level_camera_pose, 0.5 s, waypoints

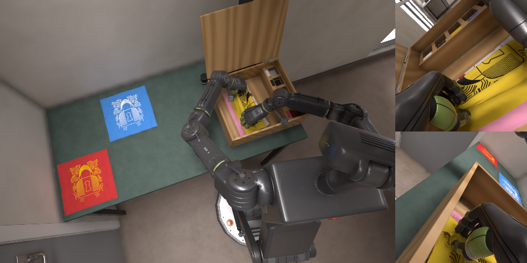R 225 1160 430, -1 100 2, -93 0 -36, 14, tips 16 33 125, 21 63 126, 4 62 126, -13 63 122, -28 64 109. L 169 1160 596, -1 100 -1, -95 -1 -32, 18, tips 15 -30 124, 21 -63 125, 4 -63 125, -12 -62 122, -27 -64 109. Base. Camera 1194, -3 95 32, 100 3 0
R556790357499600502407500464014t500500500i500500500m500500500r500500500l500500500 L542790399499600499405499468018t500500500i500500500m500500500r500500500l500500500 B500500500

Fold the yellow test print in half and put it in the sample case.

R556790357499600502407500464000t500512500i500489500m500489500r500490500l500492500 L542790399499600499405499468004t500494500i500510500m500509500r500510500l500511500
